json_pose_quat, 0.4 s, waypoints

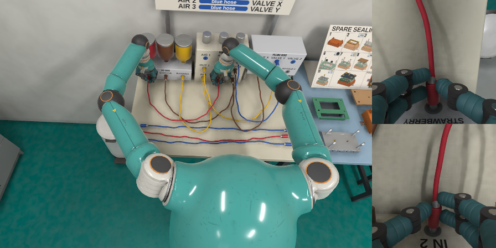R 635 -8 41, 5 7 -100, -13 99 6, 5, tips 0 -11 144, 12 11 146, -12 12 146. L 642 347 38, 6 -1 -100, 10 99 -1, 6, tips 0 10 143, 12 -12 145, -12 -14 146. Base. Camera -153 159 951, 51 -1 -86, 2 -100 2
{"right": {"position": [0.635, -0.008, 0.041], "rotation": [0.028, -0.067, 0.997, 0.032], "gripper": 0.005, "thumb": [0.000, -0.011, 0.144], "index": [0.012, 0.011, 0.146], "middle": [-0.012, 0.012, 0.146]}, "left": {"position": [0.642, 0.347, 0.038], "rotation": [0.030, 0.051, 0.998, -0.004], "gripper": 0.006, "thumb": [0.000, 0.010, 0.143], "index": [0.012, -0.012, 0.145], "middle": [-0.012, -0.014, 0.146]}, "base": [0.000, 0.000, 0.000]}

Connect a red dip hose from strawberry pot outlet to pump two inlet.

{"right": {"position": [0.653, -0.008, 0.043], "rotation": [0.054, -0.067, 0.996, 0.032], "gripper": 0.000, "thumb": [0.000, 0.015, 0.129], "index": [0.012, -0.010, 0.135], "middle": [-0.012, -0.010, 0.136]}, "left": {"position": [0.658, 0.346, 0.038], "rotation": [0.036, 0.051, 0.998, -0.003], "gripper": 0.000, "thumb": [0.000, -0.012, 0.130], "index": [0.012, 0.008, 0.136], "middle": [-0.012, 0.008, 0.136]}}
